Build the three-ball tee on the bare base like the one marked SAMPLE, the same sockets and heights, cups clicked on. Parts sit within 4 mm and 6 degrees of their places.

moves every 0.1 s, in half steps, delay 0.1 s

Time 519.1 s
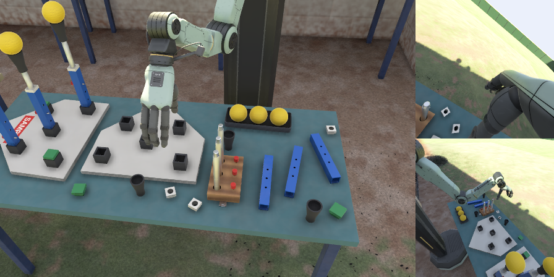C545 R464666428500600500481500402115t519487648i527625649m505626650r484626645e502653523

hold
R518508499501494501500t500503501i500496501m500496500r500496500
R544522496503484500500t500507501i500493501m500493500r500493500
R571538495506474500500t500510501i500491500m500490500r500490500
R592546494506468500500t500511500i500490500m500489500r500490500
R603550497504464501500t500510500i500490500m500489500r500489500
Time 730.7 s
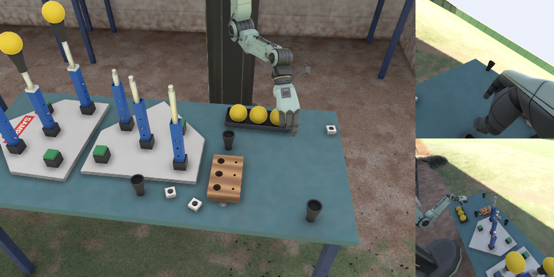C545 R572731493516598485496486401032t519521649i520592650m508552590r487548580e527692611

R607492538516496462500
R597494534516496468500
R583500528513496473500
R561514519509498480500
R538524508
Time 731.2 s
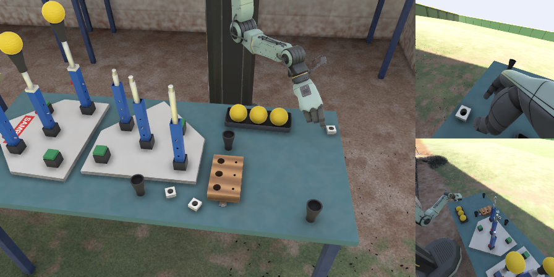C545 R600730502544590498497499400032t519521649i520592650m508552590r487548580e529691608

R520522500
hold
R500502500
hold
hold
R507508499
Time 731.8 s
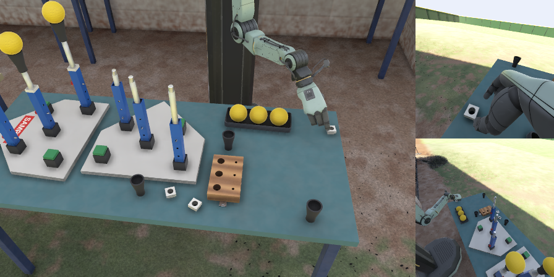C545 R603734503546589499498500400032t519521649i520592650m508552590r487548580e530691608

R518524499
R525534500
R527536502
R523532500
R517522500
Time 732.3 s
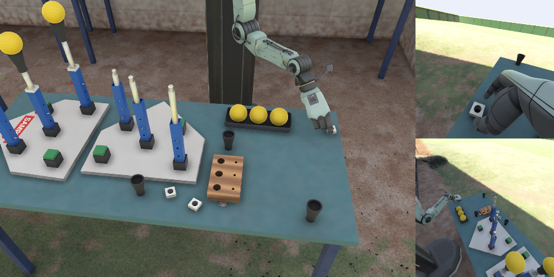C545 R608740503546589499498500400032t519521649i520592650m508552590r487548580e532691606

R510512499
R503506500
hold
hold
Rt500501500
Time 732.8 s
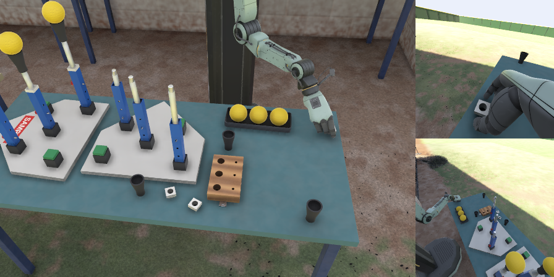C545 R611744503546589499498500400032t519521649i520592650m508552590r487548580e533691605

Rt500505500i499497500
Rt500506500i499496500
Ri500496500
Rt500504500i500496500
Rt500504500i500496500
Rt500504500i500496500
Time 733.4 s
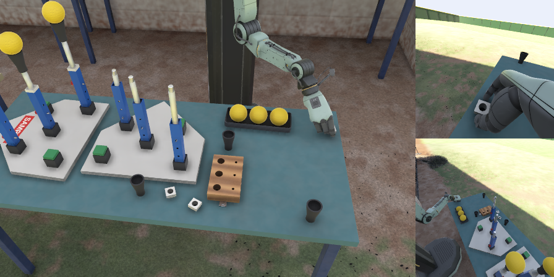C545 R611744503546589499498500400023t519527649i519587650m508552590r487548580e533691605

Rt500504500i501496500
Rt500504500i501496500
Rt500505500i500496500
Rt500505500i500496500
Rt501510497i501490498m500500499r500500499
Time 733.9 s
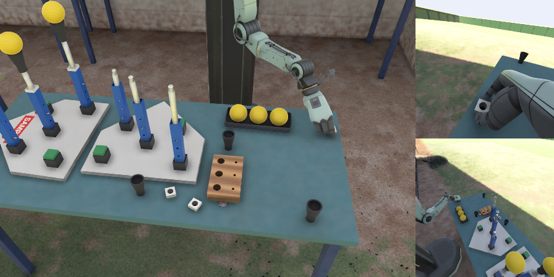C545 R611744503546589499498500400016t520532649i520583650m508552590r487548580e533691605

Rt503529490i505472491m500500497r500500496
Rt505544480i508457480m500499496
Rt506546478i509454477m500500496r500500496
Rt506546478i508453477m500500496r500500497
Rm500500496r500500497
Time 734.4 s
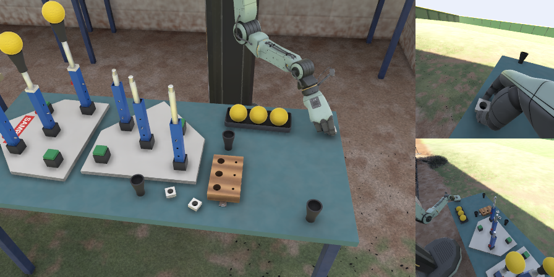C545 R611744503546589499498500400011t520536648i520581650m508552585r487549575e533691605

Rm500500496r500500497
Rm500500496r500501497
hold
R497484497m500500496r500501497
R494460494
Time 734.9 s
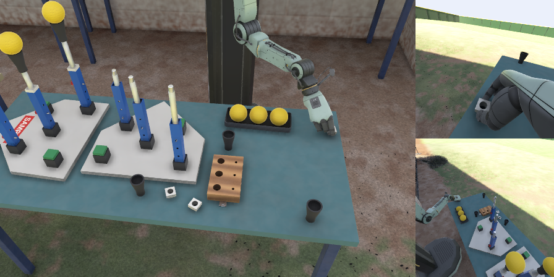C545 R611744503546589499498500400011t520536648i521582650m508552579r487549571e533691605

R475444474501502501500m500501498r500501497
R448442447501506501500
R430444428503506500500m500502499r500502499
R422446423504506501500
R416448423504506501500
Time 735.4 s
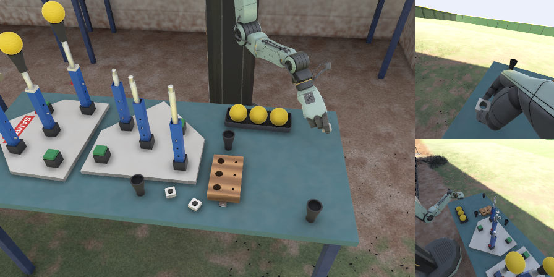C545 R598729490545589498494501400012t520536648i521582650m508554576r487551568e533690600

R413448425503506500500
R412446430501506501500
R410446431501506501500
R409444435500504500500
R407444439500504500500
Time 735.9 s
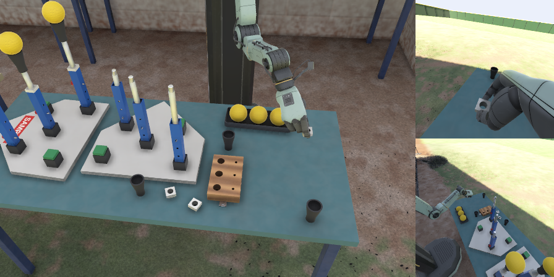C545 R574714470545589498489504401012t520536648i521582650m508554576r487552568e531686585

R403442444500504500500
R403440446
R403438452499502501500
R402438456497504500500
R400436461
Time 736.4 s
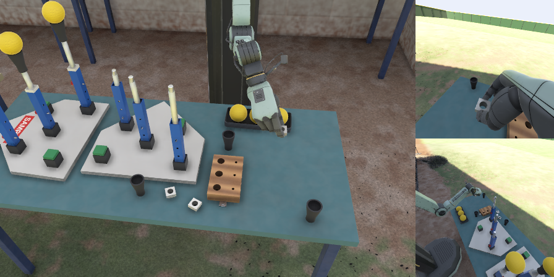C545 R547697456546589497486503401012t520536648i521582650m508554576r487552568e524680570

R399434465497502500500
R399432470
R400434475497500500500
R400430478497500500500
R398428482497502500500
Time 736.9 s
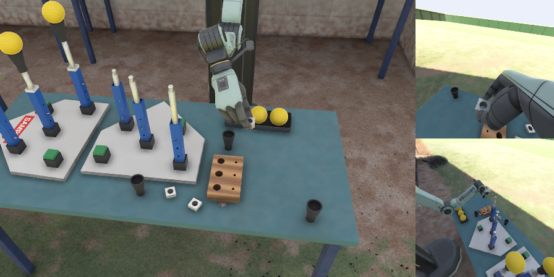C545 R519679447546588494485501401012t520536648i521582650m508554576r487552568e511671557

R400426489497502500500
R400426495496500501500
R401424499
R402424506
R401426513
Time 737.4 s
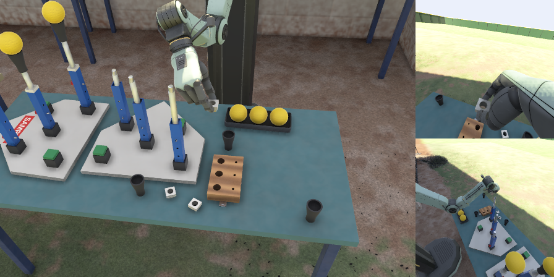C545 R491658445546588491485498401012t520536648i521582650m508554576r487552568e495659548

R399428520
R399438531500500503500
R399450543
R407468548
R422488549503500500500
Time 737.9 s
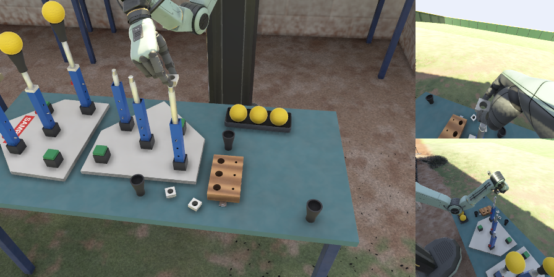C545 R463642454545589491485498401012t520536648i521582650m508554576r487552568e478646546

R447508535
R474526517i509452476r500500499
R494526506
hold
R501500499
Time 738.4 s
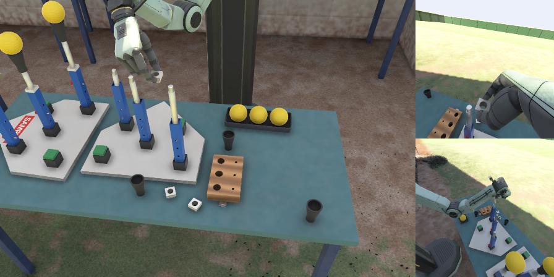C545 R454645460545589492485499401012t520536648i521582650m508554576r487552567e471646551

hold
R500500500
R507500499
R520500497
R530500496
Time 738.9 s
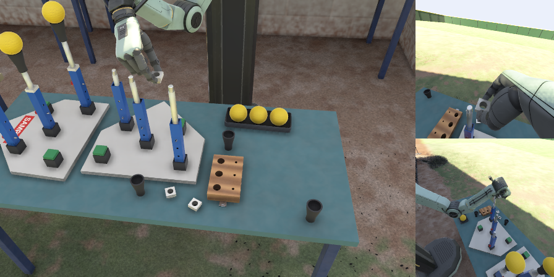C545 R455645460545589492485499401012t520536648i521582650m508554576r487552567e472646551

R537504495
R537508495
R531510495499500499500
R518510496
R507510499
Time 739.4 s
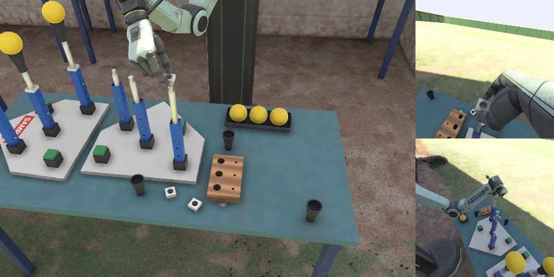C545 R463647458545589491484498401012t520536648i521582650m508554576r487552567e476650550

R500510500
R500514500
R500514500
R500514500
R499514501
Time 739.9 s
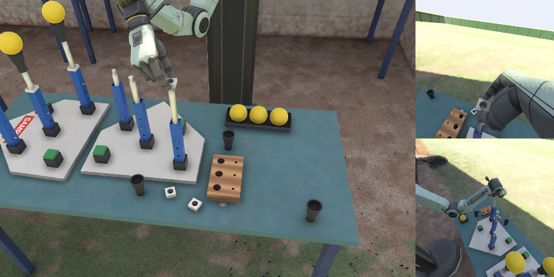C545 R464650458545589491485498401012t520536648i521582650m508554576r487552567e478652551

R500512503
R500512503
R500512500
R500518500
R500524500
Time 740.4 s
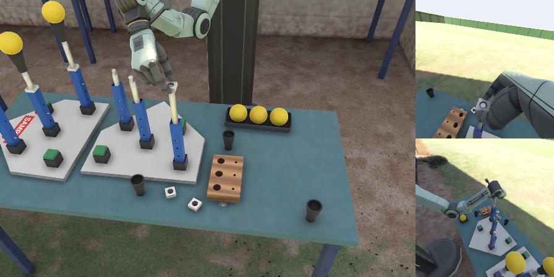C545 R463654459545589491484498401012t520536648i521582650m508554576r487552567e478654552

R500534500
R500546500
R500552500
R500552500
R500552500
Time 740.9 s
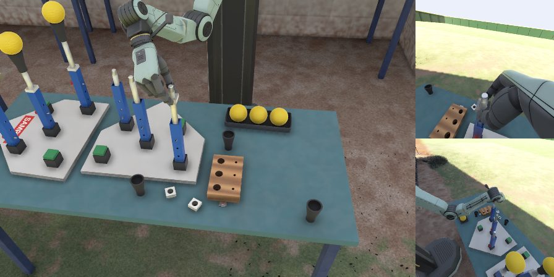C545 R463666459546589492485499401012t520536648i521582650m508554576r487552567e480658556

R500552500499500501500
R501554501
R501552501
R500542500
R500526500
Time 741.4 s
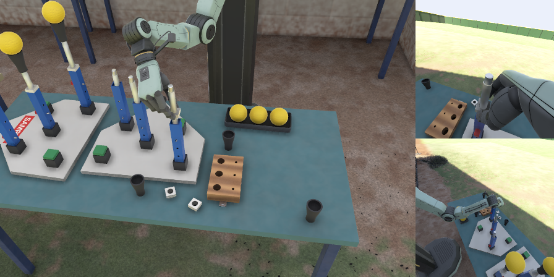C545 R464680459545589491485498401012t520536648i521582650m508554576r487552567e483663560

R500512500
R500504500
hold
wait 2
R500504500
R500508500
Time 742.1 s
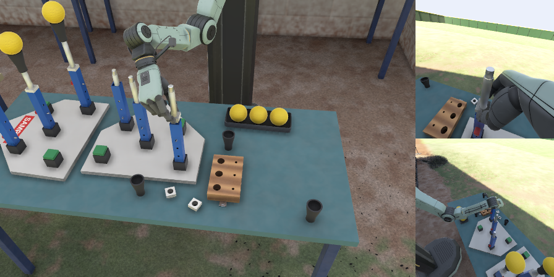C545 R463683459545589491485498401012t520536648i521582650m508554576r487552567e484664560

R500508500
R500508500
R500510500t507544479
R500510500
R501512501
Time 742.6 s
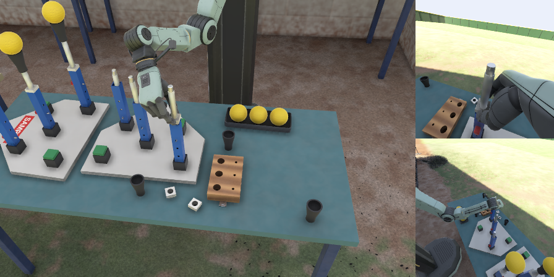C545 R463685458545589491485498401012t520536648i521582650m508554576r487552567e484665561

R500516500
R500516500
R500520500503500500500
R503522500
R503524500
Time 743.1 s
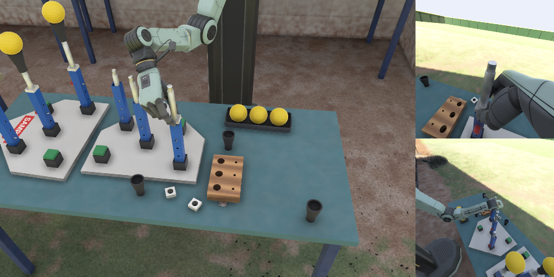C545 R463686459545589491485497401012t522536648i521581649m508554576r487552567e484665561

R503528500
R501530499
R503530500t504546478i509453478
R503530500
R503532500
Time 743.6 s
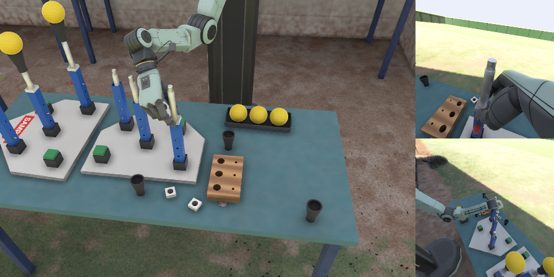C545 R463687459545589490485497401012t522536648i521582649m508554576r487552567e484665561

hold
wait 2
R501526499
R501520499
R503516500
R503512500
